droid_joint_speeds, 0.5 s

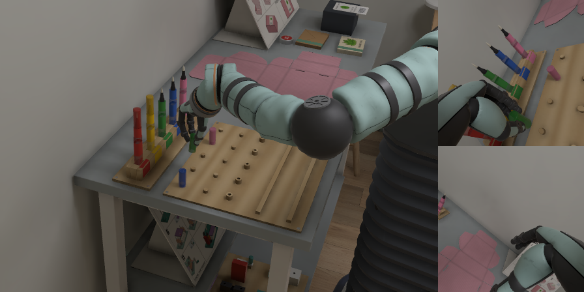R joints 116 76 -70 124 -123 106 -139, 419 -156 424, 0 0 -100, 100 0 0, 81, tips 13 -10 103, 18 89 104, 3 90 105. L joints 42 73 -49 101 77 -51 34, 520 321 85, 0 0 -100, -94 35 0, 9, tips 12 -26 105, 21 -48 106, 5 -48 105. Torso joints 274. Base. Camera -19 1213 765, 39 -73 -56, -87 -50 5

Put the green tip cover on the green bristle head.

[0.00, 0.00, 0.00, 0.00, 0.00, 0.00, 0.00, 0.00, 0.000, 0.000, 0.000, 0.000, 0.000, 0.000, 0.000, 0.000, 0.000, 0.62, -0.18, 0.01, -0.27, 0.47, -0.59, 0.08, 1.00, 0.000, -0.002, -0.001, 0.000, 0.000, 0.000, 0.000, 0.000, 0.000, 0.000, 0.000, 0.000, 0.000]
